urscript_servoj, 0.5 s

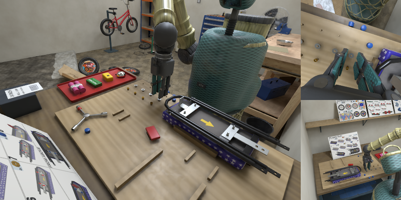R joints 157 11 39 118 -29 -54 48, 559 12 65, 0 0 -100, -8 100 0, 28. Torso joints 404. Camera 978 428 415, -55 -62 -56, -77 64 5
servoj([2.7387, 0.1941, 0.6879, 2.0573, -0.4989, -0.9412, 0.8399])
rq_move(191)
set_torso([0.404])

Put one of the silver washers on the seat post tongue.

servoj([2.7183, 0.1737, 0.6723, 2.0750, -0.5097, -0.8920, 0.8478])
